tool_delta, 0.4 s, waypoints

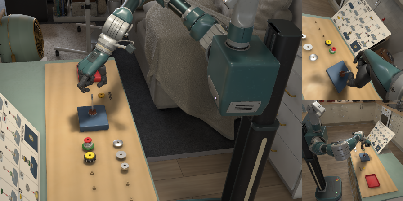R -145 745 1090, 0 100 0, -74 0 -68, 19, tips 17 23 107, 17 71 107, 6 43 74, -10 40 66, -21 39 59. Base. Camera 894, 4 58 81, 100 -7 0

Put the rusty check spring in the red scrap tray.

R490499511501500499500t500500499m500500499r500500499l500500500 B500500500
